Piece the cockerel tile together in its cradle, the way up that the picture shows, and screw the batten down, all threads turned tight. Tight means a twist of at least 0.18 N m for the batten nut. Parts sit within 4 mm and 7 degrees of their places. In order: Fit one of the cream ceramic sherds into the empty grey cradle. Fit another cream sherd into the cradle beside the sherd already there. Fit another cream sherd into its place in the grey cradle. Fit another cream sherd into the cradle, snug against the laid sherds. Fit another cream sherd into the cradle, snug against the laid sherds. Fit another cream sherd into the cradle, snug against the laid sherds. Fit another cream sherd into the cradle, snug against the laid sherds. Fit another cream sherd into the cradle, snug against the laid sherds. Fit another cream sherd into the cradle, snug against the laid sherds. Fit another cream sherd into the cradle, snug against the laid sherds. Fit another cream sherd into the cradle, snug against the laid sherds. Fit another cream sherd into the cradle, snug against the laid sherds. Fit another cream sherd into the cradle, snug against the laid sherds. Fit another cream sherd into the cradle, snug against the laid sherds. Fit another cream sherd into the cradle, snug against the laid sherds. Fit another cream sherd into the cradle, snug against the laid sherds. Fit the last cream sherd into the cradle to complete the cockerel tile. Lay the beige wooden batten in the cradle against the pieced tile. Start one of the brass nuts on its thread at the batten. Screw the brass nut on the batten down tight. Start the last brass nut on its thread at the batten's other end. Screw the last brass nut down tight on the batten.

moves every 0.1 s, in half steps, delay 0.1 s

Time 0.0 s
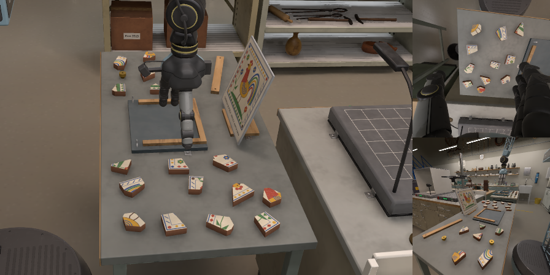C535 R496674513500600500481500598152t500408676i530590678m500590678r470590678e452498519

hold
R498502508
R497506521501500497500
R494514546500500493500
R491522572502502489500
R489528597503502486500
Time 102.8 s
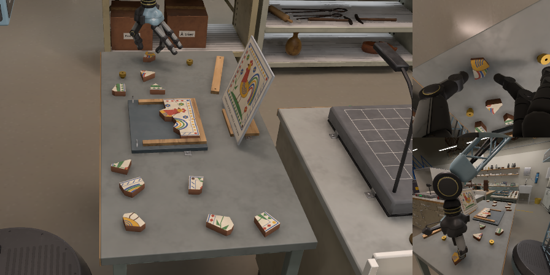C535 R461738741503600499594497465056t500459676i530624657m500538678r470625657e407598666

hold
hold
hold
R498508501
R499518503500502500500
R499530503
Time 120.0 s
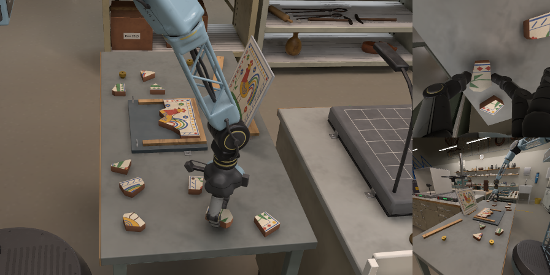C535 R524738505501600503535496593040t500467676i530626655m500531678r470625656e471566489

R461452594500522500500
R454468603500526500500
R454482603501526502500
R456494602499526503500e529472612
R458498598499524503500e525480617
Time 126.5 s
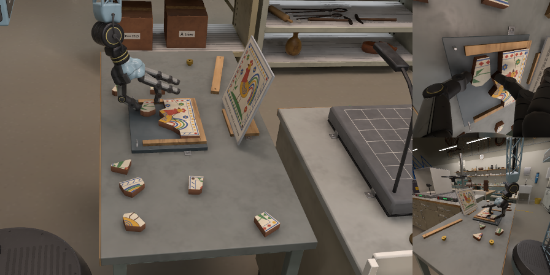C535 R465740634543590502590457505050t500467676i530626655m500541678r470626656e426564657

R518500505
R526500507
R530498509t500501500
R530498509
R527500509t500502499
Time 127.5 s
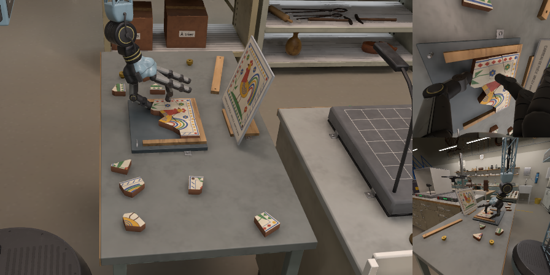C535 R475740638542591502590457505049t500468675i530626655m500541678r470626656e430564655

Rt500499501
Rt500499501
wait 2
R494490499t500491499i500498501m500498500r500499500
R490478495501504502500t500486499m500502500
R487466475500518512500t500486499i500499501m500505500r500501499
R488462451500536522500t500488499m500509500r500503497
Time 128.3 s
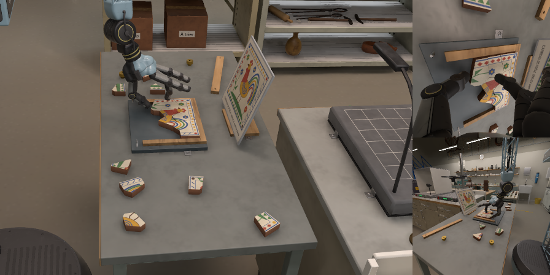C535 R473737637541591501591459502060t500458676i530624657m500541678r470621660e431558653

R493468426506554527500t500491500m500509500r500503497e569440434
R494478409508570528500r500504496e581454422
R495488396506578520500t500497500m500503500r500503497e584472416
R495496392503582512500e581486415
R493500393505582508500e579492412
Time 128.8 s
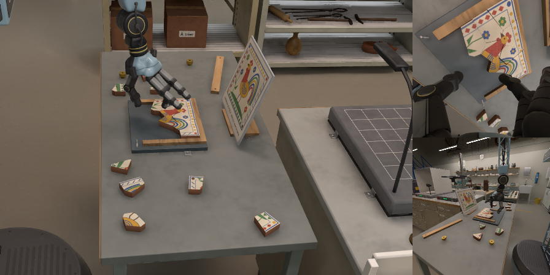C535 R470731614519598489582478447080t500447676i530625657m500550678r470620661e451548633

R494500394504580507500r500503497e578494403
R493500393505578504500e575496395
R493498393505580504500r500503497e569496389
R491500394507578503500r500503497e564498385
R493500400507574503500r500503497e556502383
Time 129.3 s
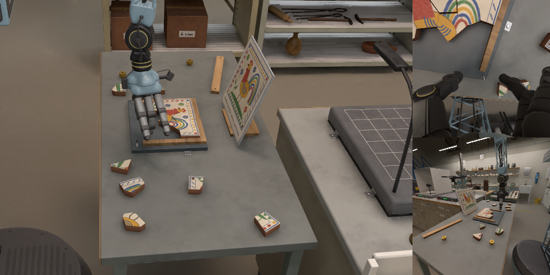C535 R468730585504599485522485404080t500447676i530625657m500551678r470618662e471547603

R492500403506572501500r500503497e551500375
R493500404504570500500e545500369
R494500406506568498500e536500368
R494502409506568498500e528502366
R492504410506568498500e520504364
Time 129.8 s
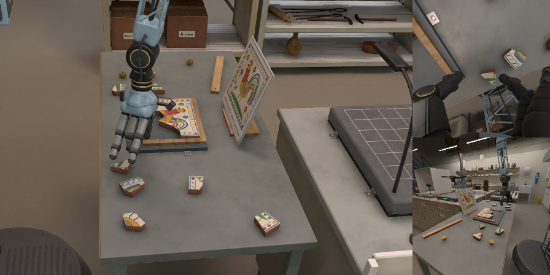C535 R466731559496600491457490410080t500447676i530625657m500551678r470616665e482547568

R493510412505564497500e513510361
R493522419505560497500e509522361
R494532428504552495500e502536370
R495530448502536496500e498532401
R496520472501522497500
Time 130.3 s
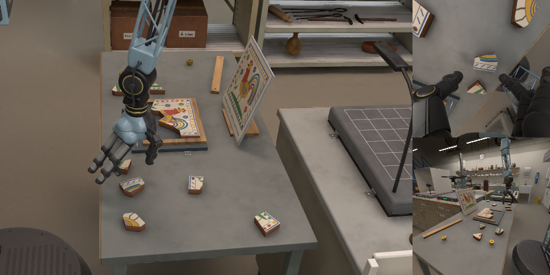C535 R464736537496600498415496447080t500447676i530625657m500551678r470616665e484553534

R498508489
R499504498500502500500
hold
hold
hold
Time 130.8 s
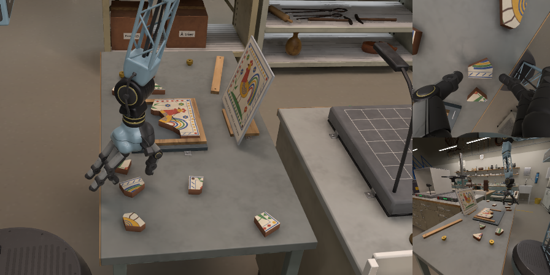C535 R464738535497600498412496453080t500447676i530625657m500551678r470616665e484555531

hold
hold
R502508499
R502518499
R501528502
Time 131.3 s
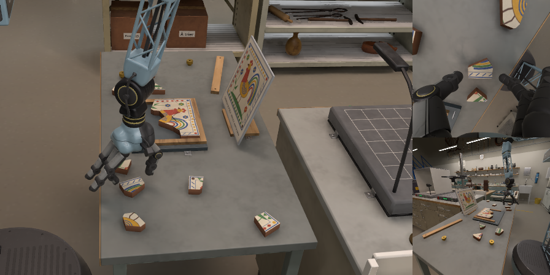C535 R464739535497600498412496453080t500447676i530625657m500551678r470616665e484557530

R501534502
R500532500
R500522500
R500512500
hold
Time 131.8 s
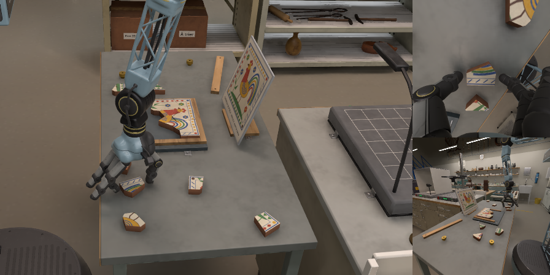C535 R464747535497600498412496453080t500447676i530625657m500551678r470616665e485564530

hold
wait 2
Rt500510500i500502498m500490500r500506495
hold
hold
Rr500506495
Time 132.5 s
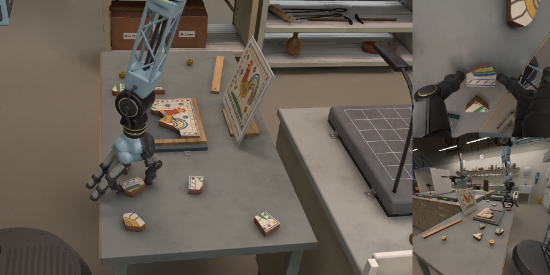C535 R464747535497600498412496453065t500454676i530626656m500543678r470618663e485564530

Rt500503500m500497500
Rt500504500m500496500r500505495
Rt500506500m500494500r500505495
Rt500507500m500493500r500505495
Rm500492500
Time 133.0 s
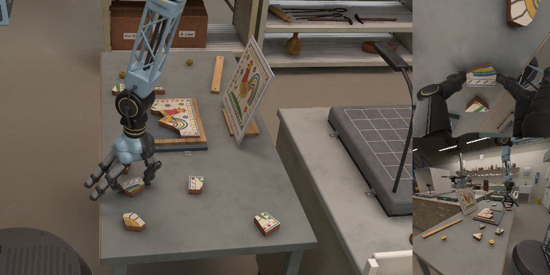C535 R464747535497600498412496453061t500457676i530626655m500542679r470622659e485564530

Rm500491499
Rt500506499m500490498r500505495
hold
R500498500
R500488500
R499474503500498500500
R503450512500484500500
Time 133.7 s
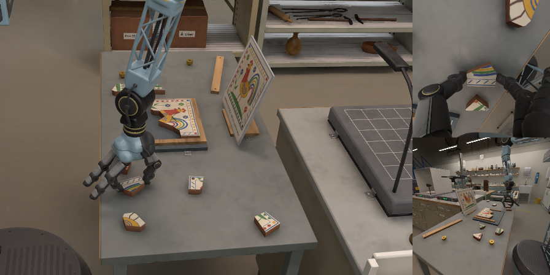C535 R464744535497600498412497452061t500457676i530626655m500542679r470624657e485561530

R506434527500466500500
R510436546500442500500
R513452561500422500500
R515474569500414500500e495472622
R515490569498414501500
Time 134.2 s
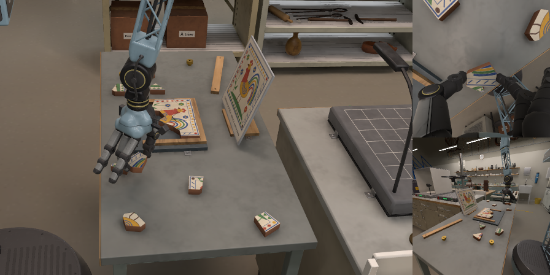C535 R467731548499600497453497412061t500457676i530626655m500542679r470625657e483547553

R515498569498414501500
R515500569500414500500
R514500567500414500500
R514500567500414500500
R514500567500416500500
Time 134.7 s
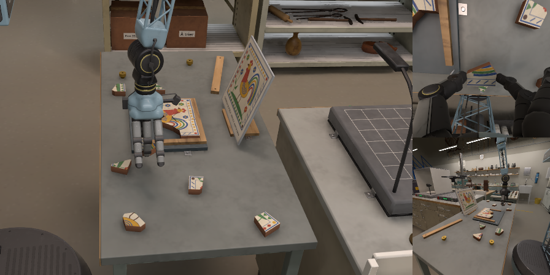C535 R472730567501600497534497406061t500457676i530626655m500542679r470625657e479546581

R514500567500416500500e472502589
R516498566500414500500
R514498567501414497500
R516500566501416497500
R515504564500418500500
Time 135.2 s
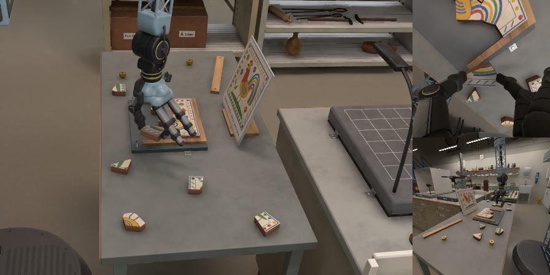C535 R476731585504600499592496461061t500457676i530626655m500542679r470625657e472547602

R513512558500426500500
R511520547500438500500
R508520535500456500500e488524534
R505516523502474499500
R503508508502488499500
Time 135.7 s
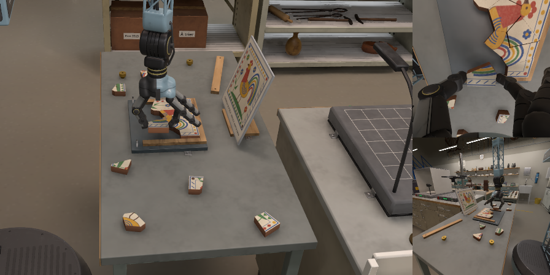C535 R479735597503600501599497512061t500457676i530626655m500542679r470625657e468551612

R500502500
hold
hold
hold
hold
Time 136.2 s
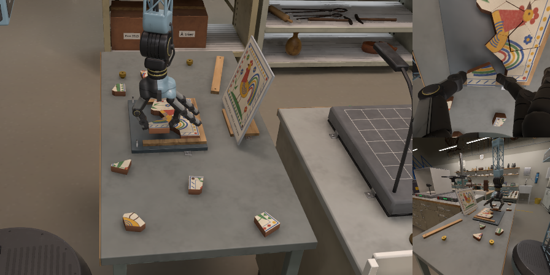C535 R479736597504600501599496513061t500457676i530626655m500542679r470625657e468552612

hold
R499506498500498500500
R497516499500496500500
R497528499
R500532500
R500526500
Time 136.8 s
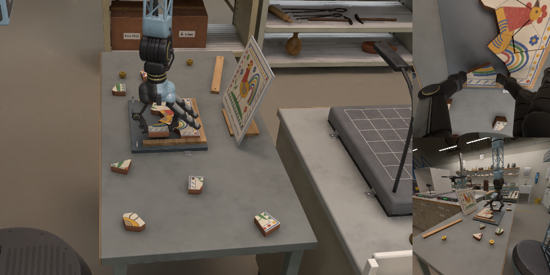C535 R478741597503600501599496515061t500457676i530626655m500542679r470625657e468558614

R500516500
R500508500
hold
hold
Rt500499499m500513500
Rm500515500
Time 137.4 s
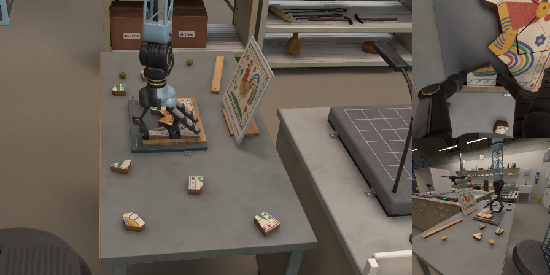C535 R478743597504600501599496515062t500458676i530626655m500544678r470625657e469560614

Rm500516500
Rm500505500
Rm500497500
Rm500494499
hold
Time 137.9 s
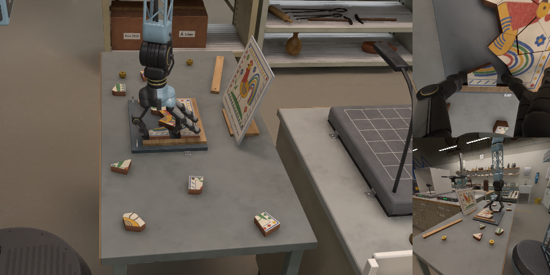C535 R479743597504600501599496515073t500457675i530626655m500553678r470625657e468560614

hold
Rm500499500
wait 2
R494500499500500493500
R493494500502500485500
R492490503503500479500t500501500
R494488502504500473500e420534601
